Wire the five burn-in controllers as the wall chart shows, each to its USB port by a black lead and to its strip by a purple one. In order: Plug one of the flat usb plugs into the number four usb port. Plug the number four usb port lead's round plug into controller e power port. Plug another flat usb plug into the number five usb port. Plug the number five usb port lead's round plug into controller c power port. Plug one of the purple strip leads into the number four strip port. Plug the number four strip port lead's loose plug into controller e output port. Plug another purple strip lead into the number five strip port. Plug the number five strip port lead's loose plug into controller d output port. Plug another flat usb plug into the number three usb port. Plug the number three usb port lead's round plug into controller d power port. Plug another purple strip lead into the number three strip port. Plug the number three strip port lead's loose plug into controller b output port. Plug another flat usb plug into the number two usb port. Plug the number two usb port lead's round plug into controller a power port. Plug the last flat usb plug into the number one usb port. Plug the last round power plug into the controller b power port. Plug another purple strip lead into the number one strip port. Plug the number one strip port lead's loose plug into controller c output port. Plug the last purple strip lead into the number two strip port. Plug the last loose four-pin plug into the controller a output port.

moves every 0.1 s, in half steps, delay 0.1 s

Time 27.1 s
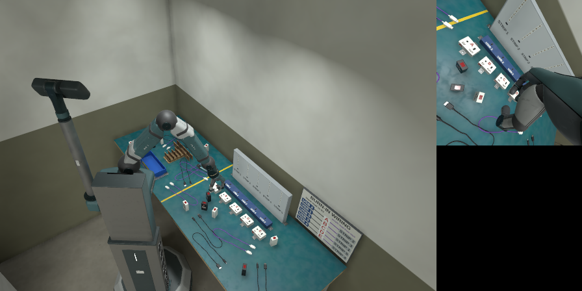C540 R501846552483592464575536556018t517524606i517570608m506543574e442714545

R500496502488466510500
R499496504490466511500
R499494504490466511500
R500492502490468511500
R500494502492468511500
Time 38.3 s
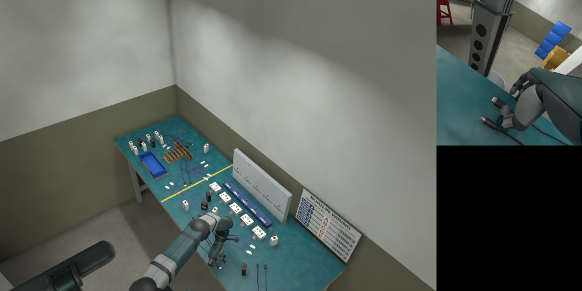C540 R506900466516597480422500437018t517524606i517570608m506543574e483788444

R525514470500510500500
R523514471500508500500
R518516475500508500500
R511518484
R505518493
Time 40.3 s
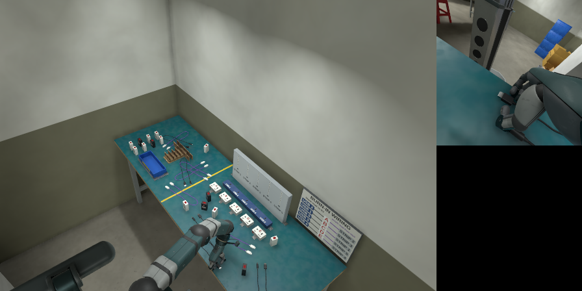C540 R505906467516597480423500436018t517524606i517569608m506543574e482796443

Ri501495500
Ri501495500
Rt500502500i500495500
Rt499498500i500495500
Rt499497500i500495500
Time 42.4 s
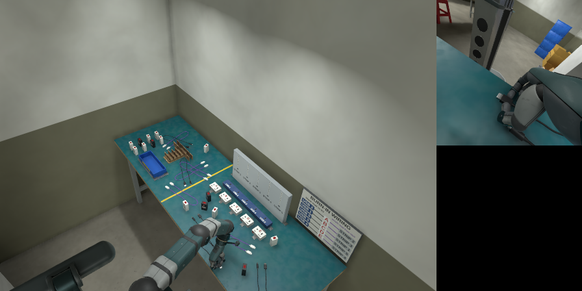C540 R505906467516597480423500436005t518530607i518556609m507544565e482796443

hold
R498500498
R498494498m500501499
R500486498
R502478500t499501498i501493496m500501499
R500474500t499499498i501495497m500500501
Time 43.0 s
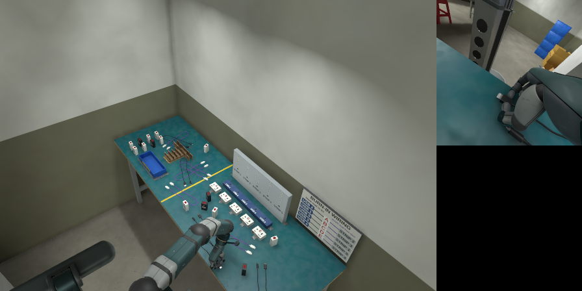C540 R505904467516597480423500436006t518530607i518557609m507544563e483792443

R500472500t499499499m500500502
R500476500i501495497m500500503
hold
hold
hold
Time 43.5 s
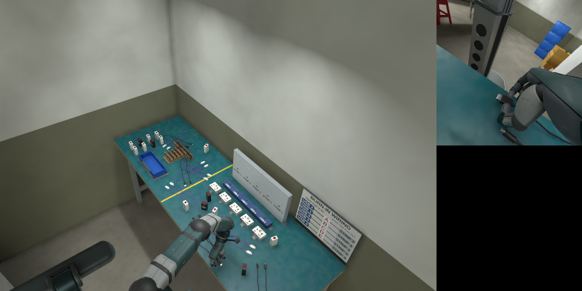C540 R505899467516597480423500436007t517528606i519555608m507545566e483787444

hold
R500480500
R500458500
R500428500
R500406500
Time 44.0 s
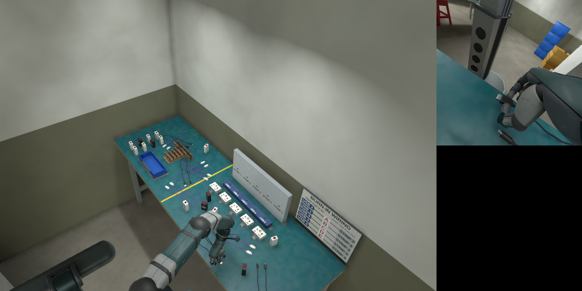C540 R505891467516597480423500436007t517528606i519555608m507545566e483779444

R500392500t500502499m500499501
R500396500498502498500i501495498
R500418502499508494500t500503498m500500499
R501444504500512488500t500503498i501494497m500501498
R501474506501520482500
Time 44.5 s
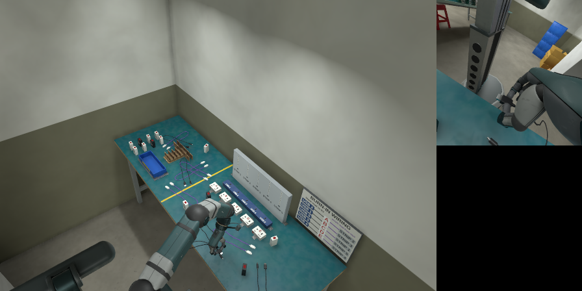C540 R505868467520596480420504440006t517529606i519556609m507544565e481757442

R501492506502524478500t500501499i501496497
R501500508502526476500i501496498m500500501
R501500508504528476500t499501499
R503500509504528476500
R503502509504530478500
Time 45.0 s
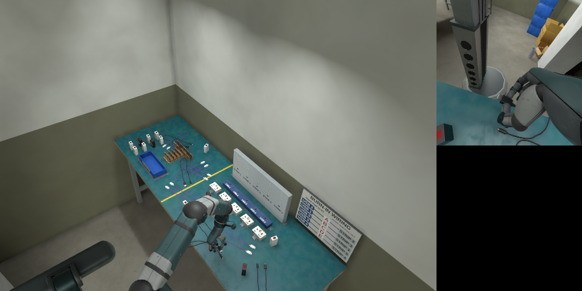C540 R506867469535590475411524461007t517529606i519556609m507545566e480753441

R503502509506530479500
R503500509508530479500
R503500509507530481500
R505500507507530481500
R505500507507530483500
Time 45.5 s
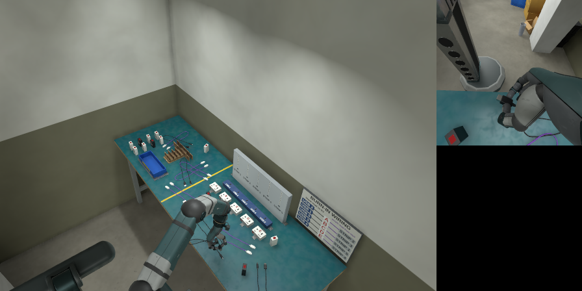C540 R507867471544584469410542487007t517529606i519556609m507545566e478749440

R505500509507532483500
R503500509507532483500
R505500509509532485500
R505500509509532485500
R505500507509532485500
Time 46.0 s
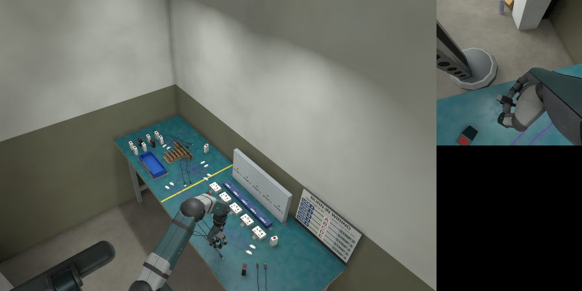C540 R508867473546580460418555516007t517529606i519556609m507545566e478747439

R505500507510532487500
R505500509510532487500
R505500509510534487500
R505500509512534488500
R505500507512532490500
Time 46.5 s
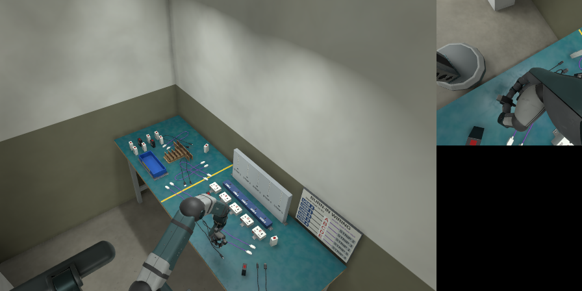C540 R509867475542578454434561544007t517529606i519556609m507545566e478744438

R505500507511532492500
R505498509511534492500
R505498509511534492500
R505498507513532492500t501501499i501495497m500499501
R505500507513532492500
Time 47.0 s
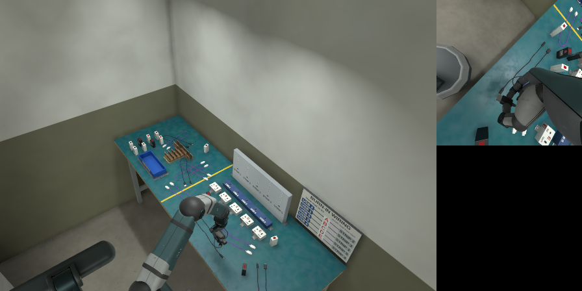C540 R510867477534580451456560567007t517529606i519556609m507544566e478741436

R505500507513534494500
R507498507513534494500
R505498507513534496500
R505498507515534496500
R505500505515532496500
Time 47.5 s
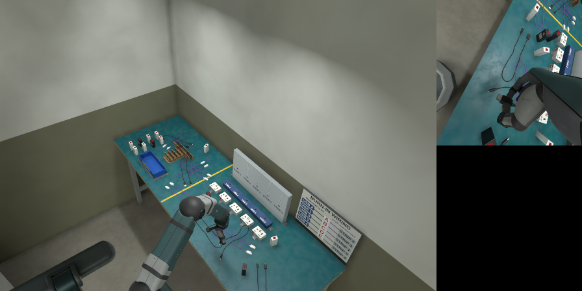C540 R511867479522585452483552584006t518528606i519555608m507544567e478738434

R505500505515532496500
R505498507516532499500
R505498507516534499500
R503498505516532499500
R505500505516532499500
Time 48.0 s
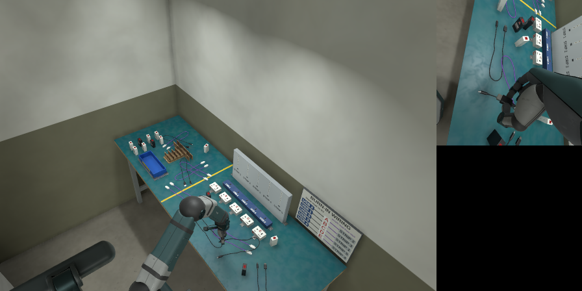C540 R512867481511591459511540591006t518528606i519555608m507544567e479736433

R505500505518532501500
R505498505518532501500
R505498505518532501500
R505498505518532501500
R503500505520530503500
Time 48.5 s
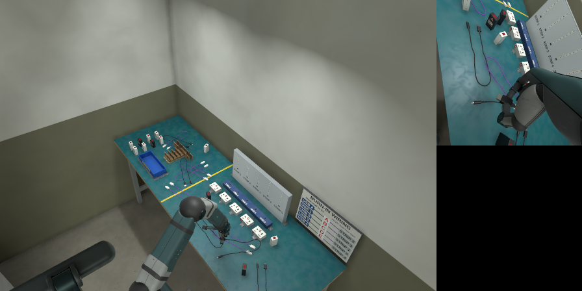C540 R513867483500596473537525589006t518528606i519555608m507544567e479734431

R503500505520530503500
R504500503520530503500
R506498503522530504500
R506500503521530506500
R506500503521530506500
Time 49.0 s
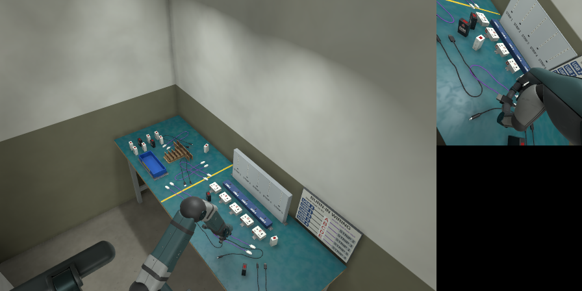C540 R514867485491599493560511579006t518528606i519555608m507544567e480734430

R506500503521528506500
R504500503521528506500
R504502503523528508500
R504502503523528508500
R504502503523526508500
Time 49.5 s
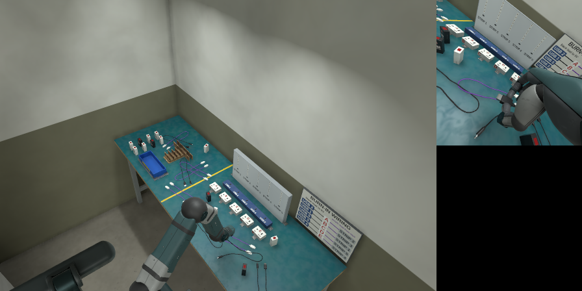C540 R515867487486598516579501562006t518528606i519555608m507544567e481735430

R503500505525526508500
R504500503525526508500
R504502503525524510500
R504502503525524510500
R502502502527524510500
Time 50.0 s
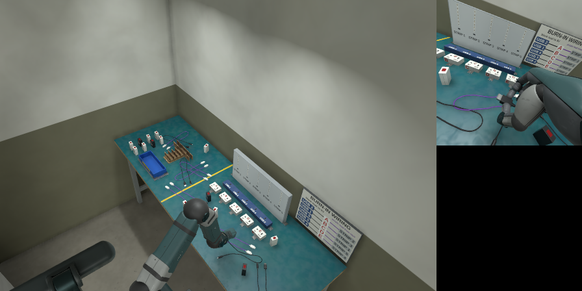C540 R515867489485590540591497542006t518528606i519555608m507544567e483738431

R504502503527522510500
R503504505527522510500
R503504505529522511500
R502508502526520512500
R502522502521514510500
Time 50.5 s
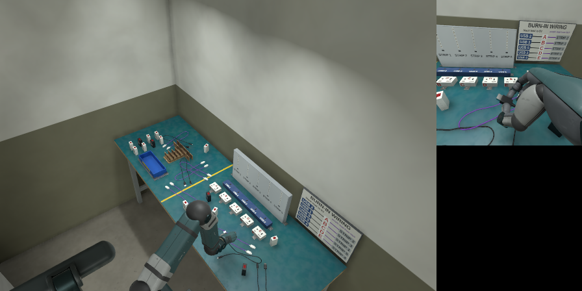C540 R516867491487577562597498524006t518528606i519555608m507544567e484743433

R502540502513508506500
R502556500508504503500
R500566498
R500570498
R500570500
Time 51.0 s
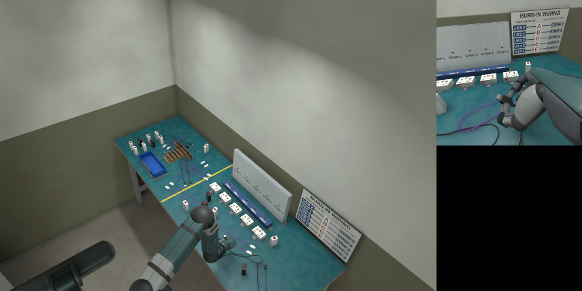C540 R516882491487571569598500518006t518528606i519555608m507544567e488759438

R502568500
R502568498i500496498
R501564496i500495497
R501558496t501502499m500501499
R500546498
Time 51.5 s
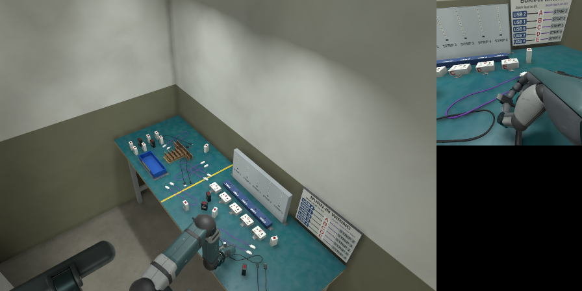C540 R516899491487571569598500518006t518528606i519555608m507544566e489776440

R502534498t500501499i501496498
R502518498
Rm500500501
R500500500500500500500
R500500500
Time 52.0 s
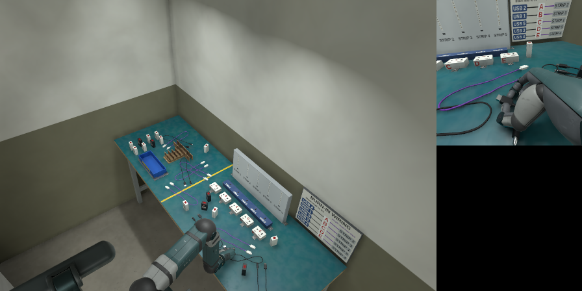C540 R516904491488571569598500518007t518528606i519555608m507545566e490781440

hold
R500504500502502500500
R500512500506504501500
R500514500510506502500
R500510500512506502500
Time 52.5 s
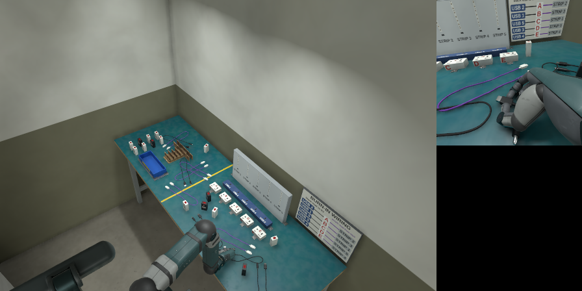C540 R516905491488568572599500516007t518528606i519555608m507545567e490784440

R498506498512504502500t499502499
Rt500503499i501495498
R498506500i501494497m500500499
Rt500504498i501493497m500500498
Rt500505498i501492496m500500497
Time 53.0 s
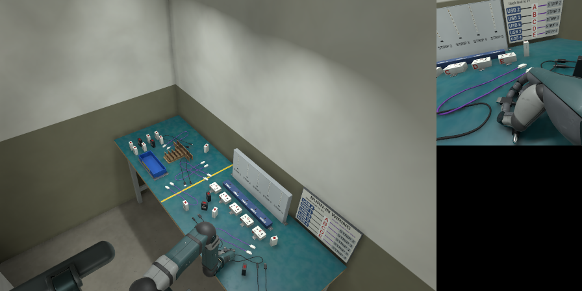C540 R517905491490565576599499514006t518529607i519556609m506544566e490786440

Ri501493496m500500499
Rt499503498i500498497m500500502
Rt499501498i500505498m500499507
Rt498499499i499507498m500499504
Rt499499500i499507499m500500504
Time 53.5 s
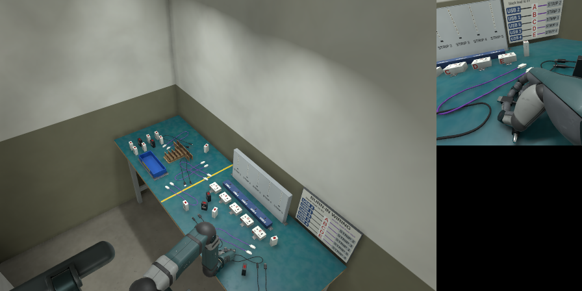C540 R517905491490565576599499514006t518531606i518561608m506543568e490786440

Rm500500504
Ri500501500m500501509
Rm500502510
Rm500503510
R497506504502500502500m500503507
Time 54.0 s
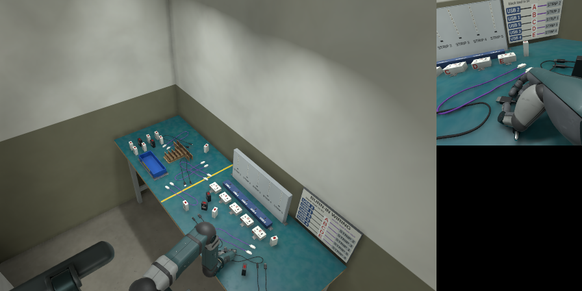C540 R517905491490565575599499514008t517530607i518564607m506541573e490786439

Rm500504506
R497506506m500505506
hold
hold
hold
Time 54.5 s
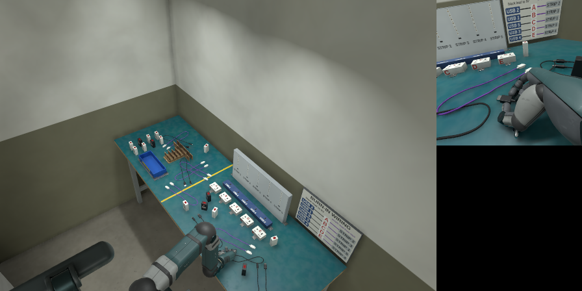C540 R517905491490565576599499513009t518530607i518564607m507543575e490786439

R497502506t499495500i499505500m500505505
R497496506t499494500i499506500
R495492505m499504504
R495490505m499502502
R501492506t500499500m499500500
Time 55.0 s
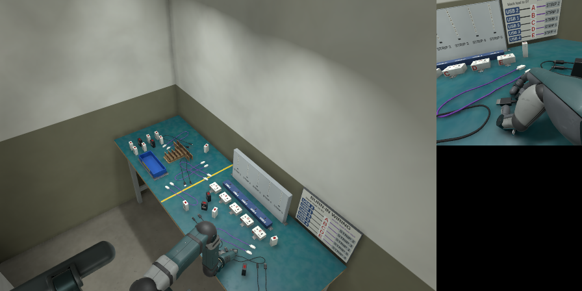C540 R517903491490565576599500513020t517524607i517570608m506547579e490784439

R507496507500500500500m500499498
R508504503m500497496
R502512500
R500514500m500498497
R500514500
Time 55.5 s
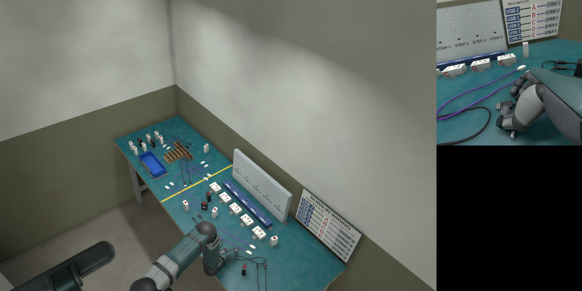C540 R518905492490565576599500513019t517524607i517570608m506544575e490786439

hold
Rm500499500
R498506498
hold
Rt500505499i500495500
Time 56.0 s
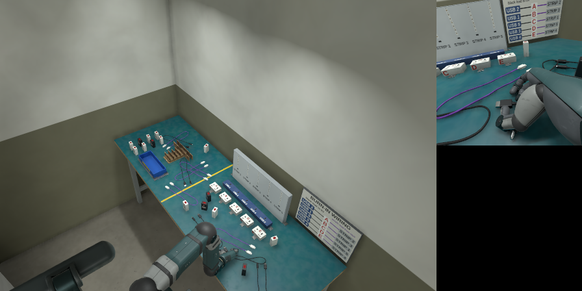C540 R518905492490565576599500513019t517523607i517570608m506544574e490786439

Rt500505500m500500501
Rt500501500i501495500
Rt500498500i501495500
Ri500495500
Ri500495500
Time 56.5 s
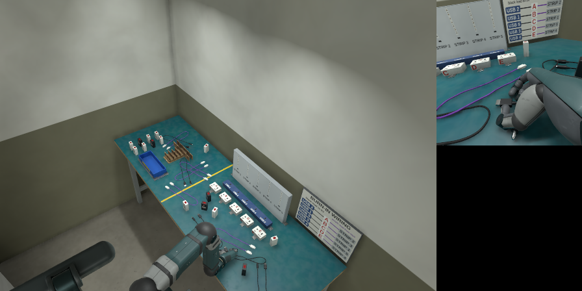C540 R518905492490565575599500513014t518525606i518563608m506544574e490786439

Rt499499500i500495500
Ri500495500
Ri501495500
Ri501495500
Ri501495500
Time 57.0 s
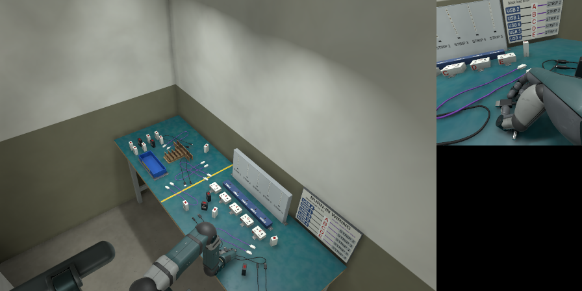C540 R518905492490565575599500513011t517524606i519556608m506544574e490786439

Ri500495500
Ri500497499
Rt500503499
Rt500506499i501496497m500500498
Rt500507498i501494496m500500497
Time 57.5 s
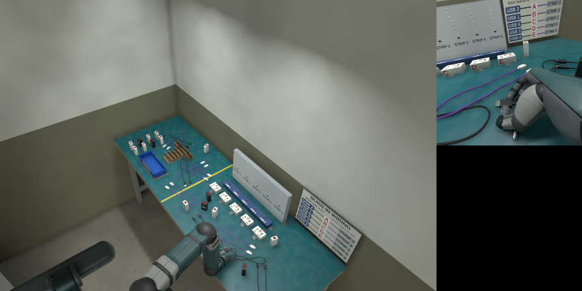C540 R518905492490565575599500513008t517525607i519554608m506544573e490786439

Rt500506498m500500497
Rt500506497i501492496m500500497
Rm500500497
Ri502491496m500500497
hold
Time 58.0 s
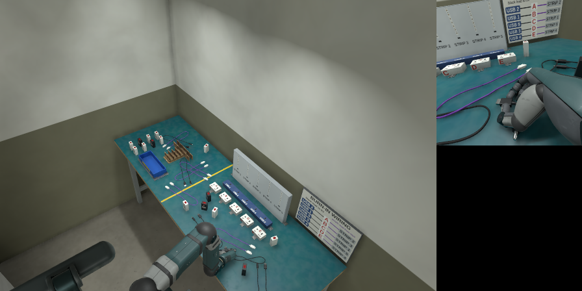C540 R518905492490565576599500513006t518528607i518555609m506544570e490786439

Rt500505497i502490495m500500497
hold
hold
Rt500505496m500500497
R498500500
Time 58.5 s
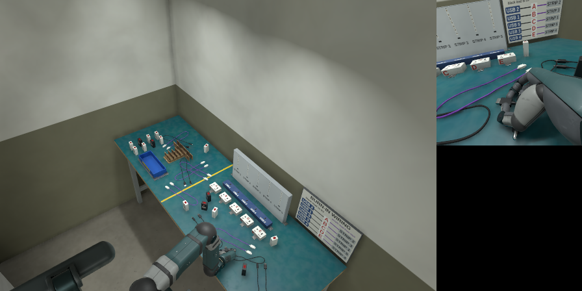C540 R518905492490565576599500513006t518529608i519555610m506545567e490786439

R500498500
R500498500t499505496i502489494m500500497
Rt499504497i502490495
Rt499502497i501492496m500500499
Ri499492496m500500502
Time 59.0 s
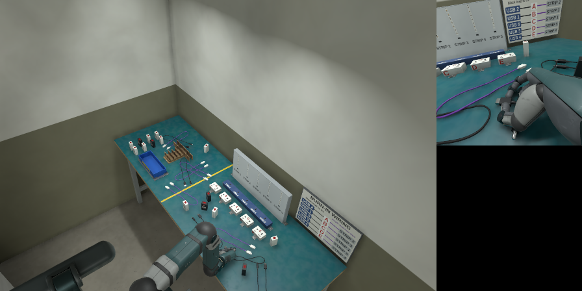C540 R518905492490565576599500513006t519529608i521555610m506545563e490786439

R500498500t499503497i499491495m500499503
R500492500t500508496i501487493m500499503
R500484500t501513493i504483489m500500501
R500478500t501514492i504482488m500501499
R500476500m500501498
